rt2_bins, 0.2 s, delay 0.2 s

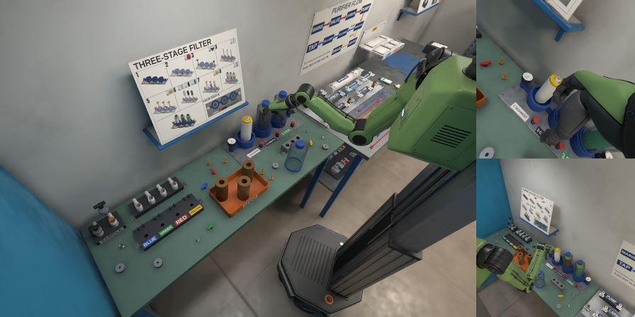R 546 -195 231, 1 0 -100, 99 -13 1, 73, tips 15 3 125, 24 91 125, 6 91 125, -10 41 66. Base. Camera 322 689 1010, 26 -58 -77, -89 -45 3

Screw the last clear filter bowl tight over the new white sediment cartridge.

0 90 132 130 129 128 131 60 128 128 128 128 128 128 128 128 128 128 128 128 128 128 128
